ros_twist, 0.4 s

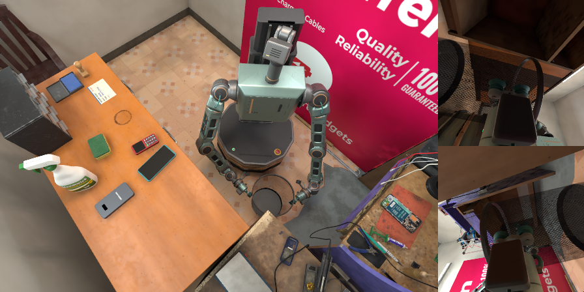R 504 -23 277, 69 72 5, -1 7 -100, 40. L 527 220 275, 58 -81 4, 2 6 100, 40. Camera 845 -197 1821, -40 -4 -91, -7 100 -1

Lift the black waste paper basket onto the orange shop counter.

right_twist: {linear: {x: 0.001, y: 0.000, z: 0.046}, angular: {x: 0.00, y: 0.00, z: 0.00}}
right_gripper: {position: 0.040}
left_twist: {linear: {x: 0.000, y: 0.000, z: 0.048}, angular: {x: 0.00, y: 0.00, z: 0.00}}
left_gripper: {position: 0.040}
